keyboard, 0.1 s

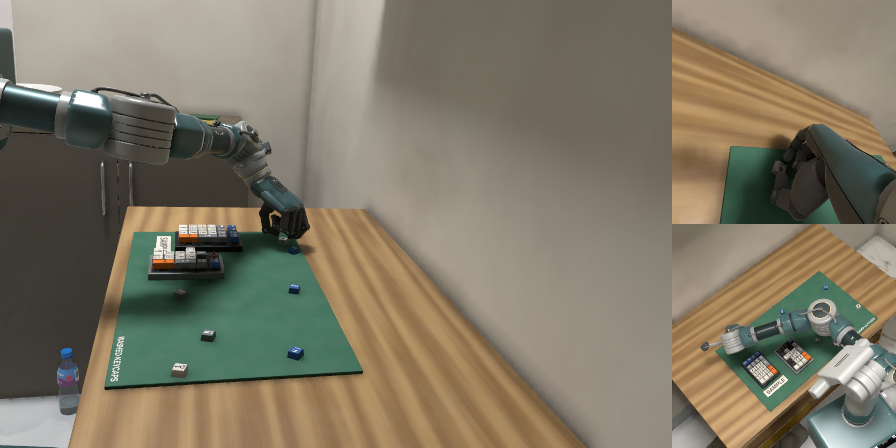R -74 448 1204, -1 100 1, 96 1 -28, 8, tips 18 31 106, 18 64 108, 7 43 74, -10 40 66, -22 39 59. Base. Camera 463, 3 32 95, 100 -9 0

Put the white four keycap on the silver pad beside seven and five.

> f1
